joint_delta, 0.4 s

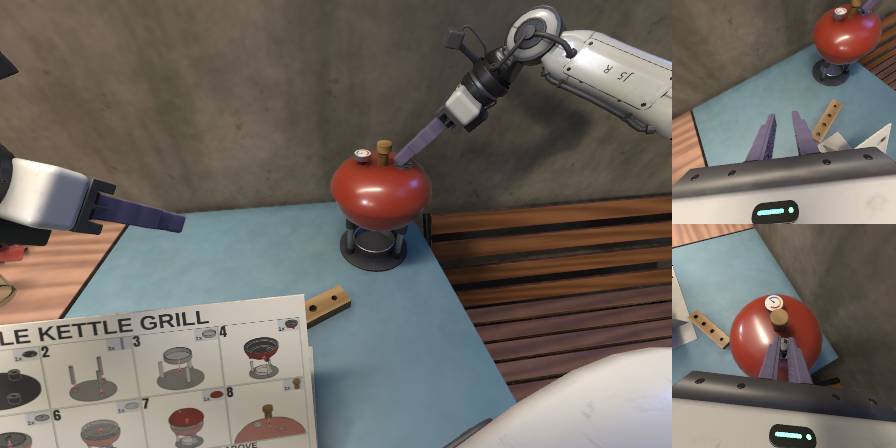R joints 109 77 -93 90 -73 73 -21, 544 -399 264, 47 34 -81, 58 -82 0, 13. L joints 83 38 -58 115 -104 80 28, 508 44 284, 47 -47 -75, -71 -71 0, 30. Torso joints 377. Base. Head -27 40. Camera 146 -39 516, 68 -35 -64, -45 -89 0

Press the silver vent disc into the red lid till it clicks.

R496509500511499491506515 L499501500501500499500500 B500500500 E500500
